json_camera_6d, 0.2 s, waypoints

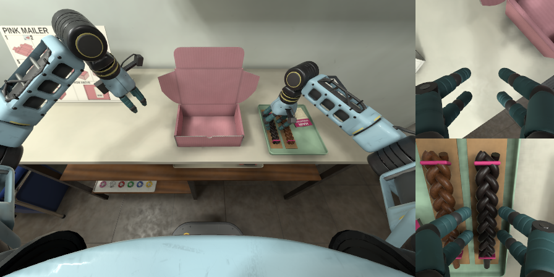R 272 -60 630, 0 56 83, -100 0 0, 34, tips 18 -25 131, 19 25 131, -19 25 131, -19 -25 131. L -241 -122 501, 0 33 94, 71 67 -24, 35, tips 19 25 131, 19 -26 131, -19 -26 131, -19 26 131. Base. Head 0 56. Camera 1281, 0 -55 -83
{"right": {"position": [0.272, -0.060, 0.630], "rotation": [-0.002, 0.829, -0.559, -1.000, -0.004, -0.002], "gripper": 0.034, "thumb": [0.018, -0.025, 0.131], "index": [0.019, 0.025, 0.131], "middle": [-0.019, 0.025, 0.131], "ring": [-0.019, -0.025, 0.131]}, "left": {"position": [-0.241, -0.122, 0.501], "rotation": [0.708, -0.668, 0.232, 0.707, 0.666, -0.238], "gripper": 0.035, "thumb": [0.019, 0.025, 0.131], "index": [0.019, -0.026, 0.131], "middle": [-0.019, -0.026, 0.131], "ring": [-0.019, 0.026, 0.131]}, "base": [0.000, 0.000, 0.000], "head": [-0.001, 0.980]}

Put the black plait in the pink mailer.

{"right": {"position": [0.269, -0.058, 0.635], "rotation": [-0.003, 0.831, -0.556, -1.000, -0.003, -0.001], "gripper": 0.019, "thumb": [0.018, -0.019, 0.131], "index": [0.019, 0.019, 0.131], "middle": [-0.019, 0.019, 0.131], "ring": [-0.019, -0.019, 0.131]}, "left": {"position": [-0.241, -0.122, 0.502], "rotation": [0.707, -0.668, 0.232, 0.707, 0.666, -0.239], "gripper": 0.034, "thumb": [0.019, 0.026, 0.131], "index": [0.019, -0.025, 0.130], "middle": [-0.019, -0.026, 0.131], "ring": [-0.019, 0.026, 0.131]}, "base": [0.000, 0.000, 0.000], "head": [-0.001, 0.980]}
